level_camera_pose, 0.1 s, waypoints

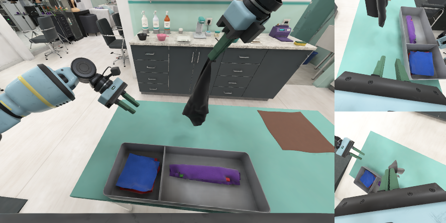R 138 136 366, -35 88 32, 80 10 59, 2. L -136 343 354, 70 70 -14, -27 8 -96, 28. Base. Head 0 46. Camera 1347, 0 72 70, 100 0 0
R535534341465588532580510559002 L466586339570570486473508404028 B500500500 E500500

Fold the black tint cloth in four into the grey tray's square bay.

R527534342460587530575512565003 L468585340573566485472508404028 B500501500 E498500
